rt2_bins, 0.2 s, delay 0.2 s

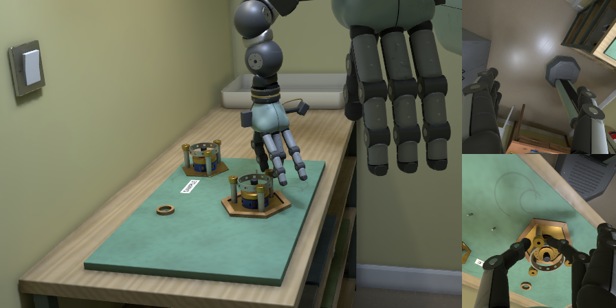R 381 -312 86, -1 0 -100, -37 93 0, 26, tips 0 -23 145, 23 94 136, 0 20 146, -23 93 137. L 379 412 382, 0 0 -100, 0 -100 0, 126, tips 0 76 145, 23 -74 147, 0 -74 147, -23 -74 147. Base. Camera 543 924 540, -6 -95 -32, -99 9 -6

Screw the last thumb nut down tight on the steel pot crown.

0 128 128 133 128 128 128 203 128 128 128 128 128 128 128 128 128 128 129 127 128 128 128 128 128 128 0 128 128 128 128 128 128 128 128 128 128 128 128 128 128 128
